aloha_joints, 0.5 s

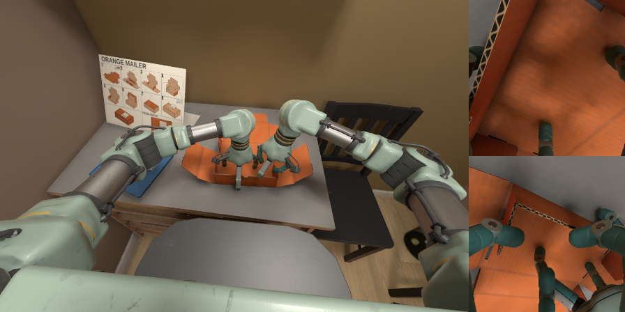R joints 65 28 -72 100 112 -107 11, 463 -71 74, -8 22 -97, 1 97 22, 48, tips 0 -32 133, 27 16 133, -28 16 132. L joints 64 13 -79 85 105 -114 -13, 481 21 19, -6 -1 -100, 48 88 -4, 121, tips 0 71 147, 60 -34 147, -56 -34 147. Torso joints 406. Base. Head 5 52. Camera 94 7 614, 61 5 -79, 9 -100 0
[1.119, 0.233, -1.375, 1.478, 1.841, -1.982, -0.225, 0.85, 0.000, 0.071, 0.147, 0.060, -0.034, 0.147, -0.056, -0.034, 0.147, 1.127, 0.496, -1.261, 1.740, 1.963, -1.870, 0.187, 0.34, 0.000, -0.032, 0.133, 0.027, 0.016, 0.133, -0.028, 0.016, 0.132, 0.406, 0.000, 0.000, 0.000, 0.088, 0.908]

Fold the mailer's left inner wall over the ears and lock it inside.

[1.099, 0.220, -1.370, 1.415, 1.851, -1.976, -0.279, 0.89, 0.000, 0.067, 0.148, 0.060, -0.034, 0.147, -0.069, -0.036, 0.146, 1.185, 0.486, -1.209, 1.631, 1.946, -1.879, 0.066, 0.34, 0.000, -0.033, 0.133, 0.028, 0.016, 0.133, -0.028, 0.016, 0.132, 0.405, 0.000, 0.000, 0.000, 0.090, 0.907]
